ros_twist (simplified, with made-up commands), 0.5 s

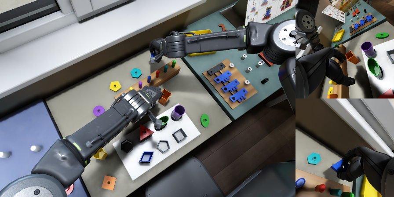R 648 -131 884, 0 0 -100, 99 -16 0, 36, tips 13 16 104, 20 64 105, 5 64 105, -9 36 47, -18 35 43. L 469 5 904, -2 0 -100, -42 91 0, 58, tips 13 -4 105, 20 -74 105, 6 -74 105, -8 -34 55, -18 -33 50. Base. Camera 300 172 1535, 29 -24 -93, -54 -84 5

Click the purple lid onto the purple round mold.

right_twist: {linear: {x: -0.086, y: 0.066, z: 0.009}, angular: {x: 0.01, y: 0.00, z: 0.73}}
right_gripper: {position: 0.021}
right_thumb: {thumb_x: 0.000, thumb_y: -0.004, thumb_z: 0.002}
right_index: {index_x: 0.000, index_y: 0.002, index_z: 0.000}
right_middle: {middle_x: 0.000, middle_y: 0.002, middle_z: 0.000}
right_ring: {ring_x: 0.000, ring_y: 0.000, ring_z: 0.000}
right_little: {little_x: 0.000, little_y: 0.000, little_z: 0.000}
left_twist: {linear: {x: 0.130, y: 0.182, z: -0.025}, angular: {x: 0.00, y: 0.00, z: 0.35}}
left_gripper: {position: 0.058}
left_thumb: {thumb_x: 0.000, thumb_y: 0.000, thumb_z: 0.000}
left_index: {index_x: 0.000, index_y: 0.000, index_z: 0.000}
left_middle: {middle_x: 0.000, middle_y: 0.000, middle_z: 0.000}
left_ring: {ring_x: 0.000, ring_y: 0.000, ring_z: 0.000}
left_little: {little_x: 0.000, little_y: 0.000, little_z: 0.000}
cmd_vel: {linear: {x: 0.000, y: 0.000}, angular: {z: 0.000}}
